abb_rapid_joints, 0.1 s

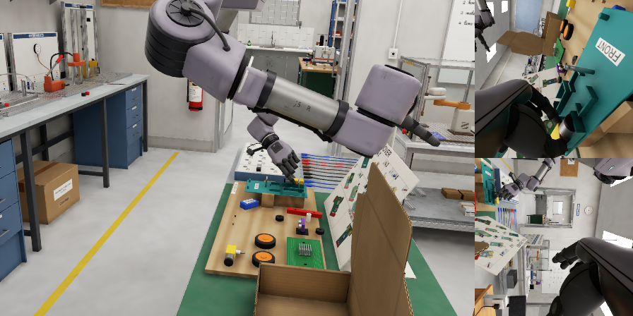R joints -23 54 96 -42 58 19, 398 -312 430, 75 43 -50, -32 90 30, 96, tips 15 -12 123, 26 105 124, 5 106 125, -16 106 122, -40 102 103. L joints -36 18 90 103 -37 -157, 207 238 93, 66 -1 -75, -16 97 -15, 10, tips 15 -29 125, 22 -61 126, 5 -45 62, -12 -43 56, -28 -40 51. Torso joints 789. Base. Camera 144 -1116 597, -9 95 -31, 99 12 6
T_ROB_R: MoveAbsJ [-22.9,53.5,96.2,-41.9,58.0,19.0], vmax, fine, tool0;
T_ROB_R: g_MoveTo 96.0;
T_ROB_R: Set_thumb [15.0,-12.1,123.0];
T_ROB_R: Set_index [25.9,105.5,124.4];
T_ROB_R: Set_middle [5.0,106.4,125.3];
T_ROB_R: Set_ring [-16.1,106.2,121.7];
T_ROB_R: Set_little [-39.7,102.1,103.2];
T_ROB_L: MoveAbsJ [-35.6,18.1,90.4,102.8,-36.5,-157.2], vmax, fine, tool0;
T_ROB_L: g_MoveTo 9.6;
T_ROB_L: Set_thumb [14.7,-28.7,124.6];
T_ROB_L: Set_index [21.7,-61.5,126.0];
T_ROB_L: Set_middle [5.0,-45.3,62.3];
T_ROB_L: Set_ring [-11.8,-42.7,55.5];
T_ROB_L: Set_little [-27.7,-40.0,50.6];
Set_torso [789.0];
Set_base [0.0,0.0,0.0];

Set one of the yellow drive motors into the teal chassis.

T_ROB_R: MoveAbsJ [-22.9,53.6,96.2,-41.8,58.1,18.9], vmax, fine, tool0;
T_ROB_R: Set_thumb [15.0,-12.0,123.1];
T_ROB_R: Set_index [25.9,105.4,124.4];
T_ROB_R: Set_middle [5.0,106.3,125.3];
T_ROB_R: Set_ring [-16.1,106.2,121.8];
T_ROB_L: MoveAbsJ [-35.4,17.9,89.7,103.0,-36.7,-157.7], vmax, fine, tool0;
T_ROB_L: g_MoveTo 0.0;
T_ROB_L: Set_thumb [18.3,-44.2,120.5];
T_ROB_L: Set_index [20.7,-46.4,120.6];
T_ROB_L: Set_middle [5.0,-44.9,62.7];
T_ROB_L: Set_ring [-11.6,-42.3,55.9];
T_ROB_L: Set_little [-27.4,-39.7,51.0];
Set_base [0.0,-0.1,0.0];
